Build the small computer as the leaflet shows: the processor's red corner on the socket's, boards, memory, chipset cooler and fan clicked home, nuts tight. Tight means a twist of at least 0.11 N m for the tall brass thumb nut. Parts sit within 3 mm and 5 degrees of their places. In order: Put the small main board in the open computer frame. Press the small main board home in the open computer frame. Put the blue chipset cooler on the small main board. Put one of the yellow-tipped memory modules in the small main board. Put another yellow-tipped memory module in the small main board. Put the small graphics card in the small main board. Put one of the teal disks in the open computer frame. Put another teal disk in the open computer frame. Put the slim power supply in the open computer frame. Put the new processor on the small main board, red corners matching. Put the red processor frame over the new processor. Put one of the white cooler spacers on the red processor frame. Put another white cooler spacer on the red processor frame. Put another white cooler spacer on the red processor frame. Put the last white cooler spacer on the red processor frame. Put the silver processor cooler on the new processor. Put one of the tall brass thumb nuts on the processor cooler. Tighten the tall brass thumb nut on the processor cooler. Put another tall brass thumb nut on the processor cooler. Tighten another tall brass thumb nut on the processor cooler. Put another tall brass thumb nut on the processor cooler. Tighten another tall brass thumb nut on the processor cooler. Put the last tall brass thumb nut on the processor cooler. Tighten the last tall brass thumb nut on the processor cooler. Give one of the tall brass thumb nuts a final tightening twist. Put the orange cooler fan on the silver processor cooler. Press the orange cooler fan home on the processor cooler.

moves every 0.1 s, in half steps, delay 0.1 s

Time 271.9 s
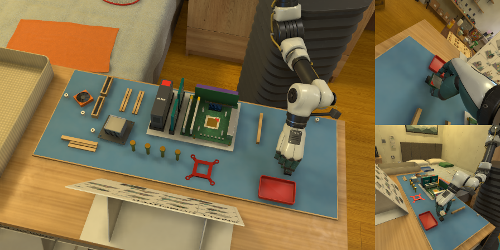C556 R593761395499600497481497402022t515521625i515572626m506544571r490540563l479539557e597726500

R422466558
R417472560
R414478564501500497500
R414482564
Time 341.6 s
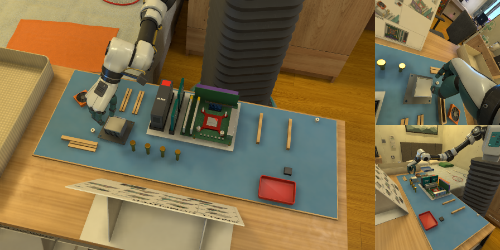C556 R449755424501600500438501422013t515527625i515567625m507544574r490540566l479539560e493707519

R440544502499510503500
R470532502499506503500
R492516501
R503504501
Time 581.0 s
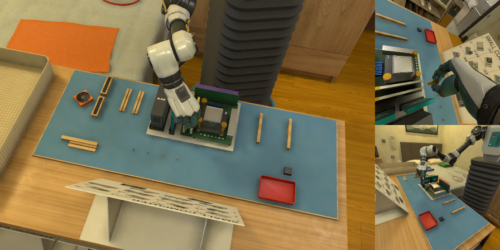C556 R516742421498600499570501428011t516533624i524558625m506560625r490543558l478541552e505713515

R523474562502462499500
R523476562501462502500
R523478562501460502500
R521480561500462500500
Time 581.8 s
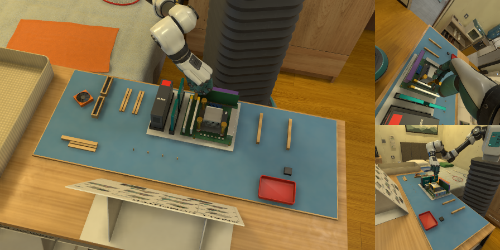C556 R524735445497600497596502473011t516533624i524558625m506560625r490543558l478541552e493711525

hold
R503498503500498500500t500504499i499500500m500496498l501499501
Rr500499501
hold
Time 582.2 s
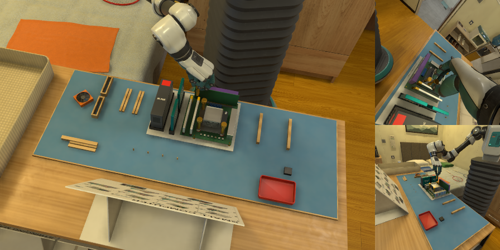C556 R524736447497600497597502477011t516533624i523558625m506560625r490543558l479541553e493712525

Ri500499500l500500501
B502504500
B506516500
B512530499
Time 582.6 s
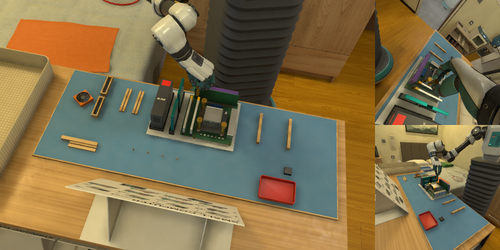C556 R525736447498600497597502477011t516533624i523558625m506560625r490542559l478541554e496712525

B516541499
B518545500
B517541500
B513531500
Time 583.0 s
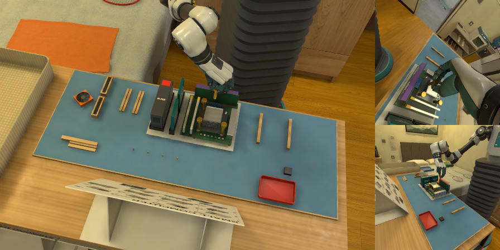C556 R545735442497600497597502477011t516533624i523558625m506560625r490542559l478541554e515712520

B505514500
hold
hold
hold
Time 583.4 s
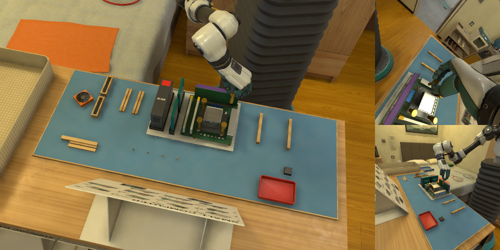C556 R549736441497600497597502477011t516533624i523558625m506560625r490542559l478541554e517711520

R512496497
hold
hold
hold
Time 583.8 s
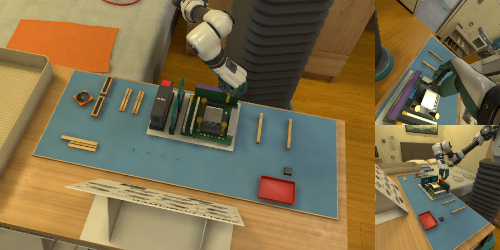C556 R550736441497600497597502477011t516533624i523558625m506560625r490542559l478541554e519712519

hold
hold
hold
R505510502500486500500
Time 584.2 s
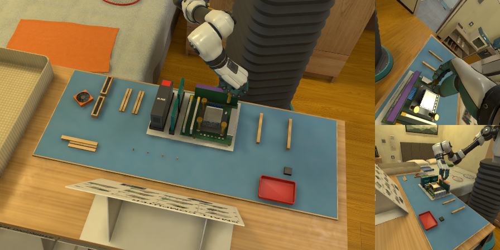C556 R549736441497600497597502477011t516533624i523558625m506560625r490542559l478541554e518712519

R504526500500472500500
R502534499500464500500
R500534500501464502500
R501534502501462502500
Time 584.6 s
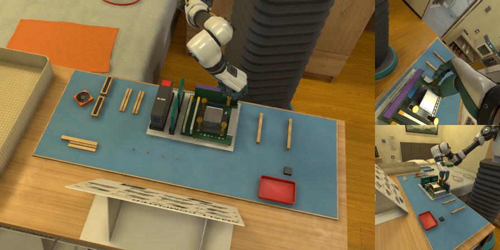C556 R549742441498600497600502496011t516533624i523558625m506560625r490542559l478541554e524714515

R501532502500464500500
R501524502500472500500
R502514504500482500500t499505499m500497499
hold
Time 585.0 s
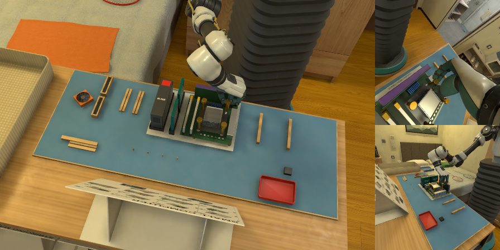C556 R549748441499600497598502518011t516533624i523558625m506560625r490542559l478541554e530715511

hold
hold
hold
hold
hold
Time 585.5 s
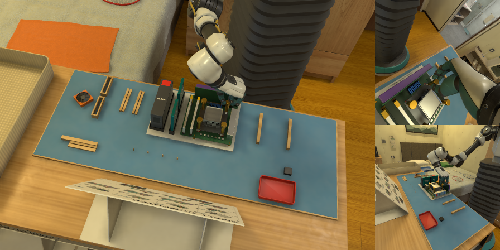C556 R549749441499600497598502520011t515533624i523558625m506560625r490542559l478541554e530715511

hold
R503498501501500502500
R503502501504500505500
R502504499
R502504499503500501500
R503504501
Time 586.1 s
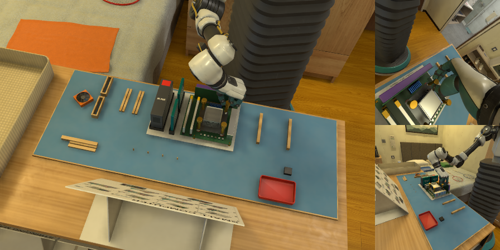C556 R549750441497600499598503520011t515533624i523558625m506560625r490542559l478541554e532715510

R503506503
R501496502
R501494502t500506499m500496499
Rt500506498
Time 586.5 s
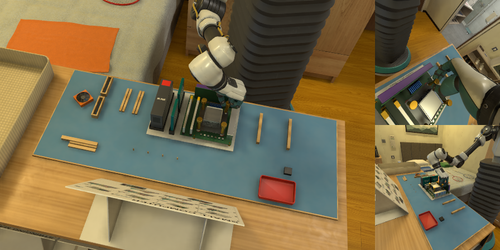C556 R549750441497600499598503520011t515533624i523558625m506560625r490542559l478541554e532715510

Rl500500499
hold
hold
Rt500505499m500497499
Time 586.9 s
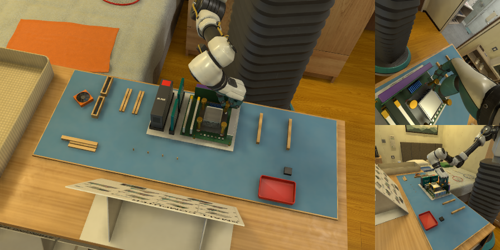C556 R549750441497600499598503520011t515533624i523558625m506560625r490542559l478541553e532715510

Rl501500501
R503498503
R503502503
R501504502
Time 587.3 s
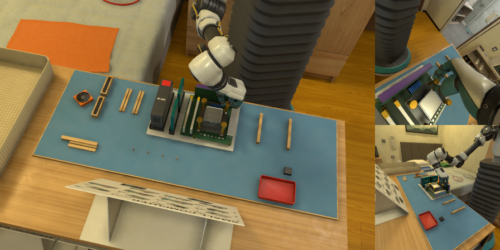C556 R549750441497600499598503520011t515533624i523558625m507560625r490542559l479541554e532715510

R501506502
R501496502m499496498
hold
hold
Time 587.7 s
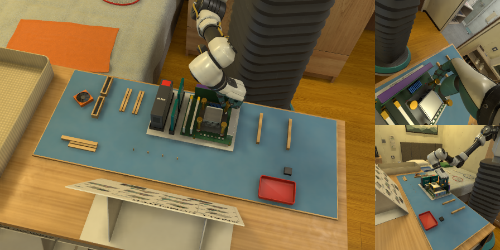C556 R549750441497600499598503520011t515533624i523558625m506560625r490542559l479541554e532715510

R503496501l500500499
hold
hold
Rt501508498i500497499m500496498
R500498500t501511496i499495498m500494497r499501499l500501499
